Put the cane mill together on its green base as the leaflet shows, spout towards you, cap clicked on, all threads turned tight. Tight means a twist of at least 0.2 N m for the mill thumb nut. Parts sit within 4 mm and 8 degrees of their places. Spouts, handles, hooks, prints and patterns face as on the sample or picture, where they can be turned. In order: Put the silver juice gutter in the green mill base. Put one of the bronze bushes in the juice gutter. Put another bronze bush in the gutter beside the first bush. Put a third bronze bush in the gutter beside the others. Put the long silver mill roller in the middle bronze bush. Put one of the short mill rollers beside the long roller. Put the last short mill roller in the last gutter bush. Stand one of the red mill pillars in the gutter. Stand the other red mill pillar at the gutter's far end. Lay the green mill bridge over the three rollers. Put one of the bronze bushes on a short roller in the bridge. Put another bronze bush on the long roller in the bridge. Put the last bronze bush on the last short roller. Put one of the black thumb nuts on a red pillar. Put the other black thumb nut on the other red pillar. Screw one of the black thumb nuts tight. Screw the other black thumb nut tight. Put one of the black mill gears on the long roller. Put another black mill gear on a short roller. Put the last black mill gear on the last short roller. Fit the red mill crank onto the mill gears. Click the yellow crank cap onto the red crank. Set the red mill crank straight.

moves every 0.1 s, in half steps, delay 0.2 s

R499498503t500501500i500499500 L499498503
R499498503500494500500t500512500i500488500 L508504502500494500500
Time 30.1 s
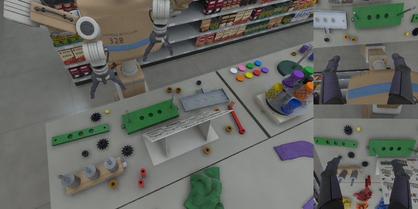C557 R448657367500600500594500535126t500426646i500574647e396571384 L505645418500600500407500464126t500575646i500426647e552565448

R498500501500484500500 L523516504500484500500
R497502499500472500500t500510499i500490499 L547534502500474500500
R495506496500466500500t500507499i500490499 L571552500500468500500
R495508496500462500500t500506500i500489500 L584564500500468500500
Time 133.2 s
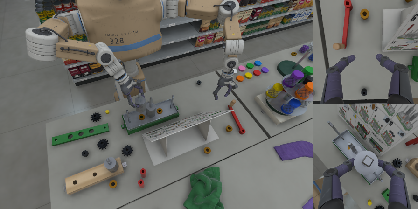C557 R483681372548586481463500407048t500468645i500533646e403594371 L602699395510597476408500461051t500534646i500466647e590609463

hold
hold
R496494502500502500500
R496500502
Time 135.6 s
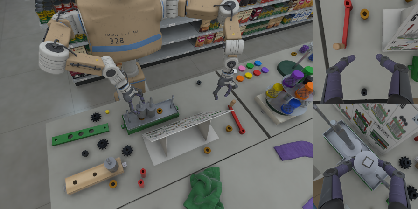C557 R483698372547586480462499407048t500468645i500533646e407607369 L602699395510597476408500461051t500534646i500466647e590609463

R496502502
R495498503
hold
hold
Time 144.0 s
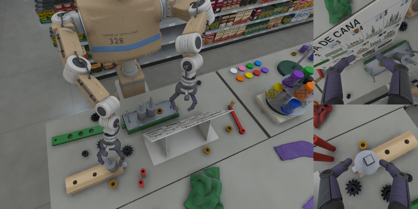C557 R451707299494585448401500512068t500458646i500542647e420625372 L534666353498597474400500508051t500534646i500466647e548592425

hold
hold
Rt500512500i500488500
hold
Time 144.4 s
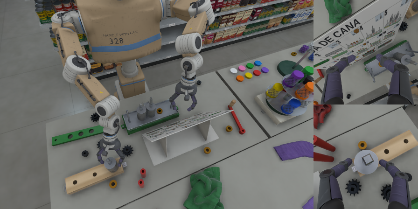C557 R451707299494585448401500512068t500458646i500542647e421625372 L534666353498597474400500508051t500534646i500466647e548592425

Rt500512500i500488500
Rt500504499i500492498
Rt500517495i500472491
Rt500529489i500455481
Rt500533487i500452477
Rt500535486i500450476
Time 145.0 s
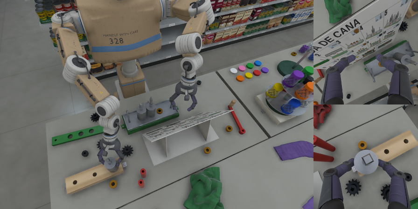C557 R451707299494585448401500512048t500468645i500533646e421625372 L534666353498597474400500508051t500534646i500466647e548592425

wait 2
R497490506
R497486506
R497480506
R498474505
R498470505
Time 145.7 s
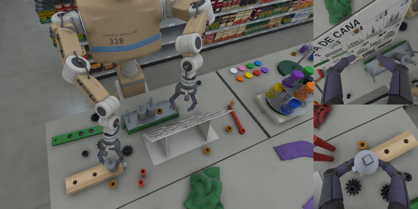C557 R451707299494585448401500512048t500468645i500533646e420624372 L534667353498597474400500508051t500534646i500466647e548592426

R498468505
hold
hold
R500486509
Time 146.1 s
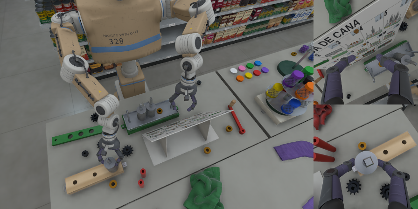C557 R450704298494585448401500513048t500469645i500533646e419622371 L534666353498597474400500508051t500534646i500466647e548592426

hold
L501498506
hold
hold
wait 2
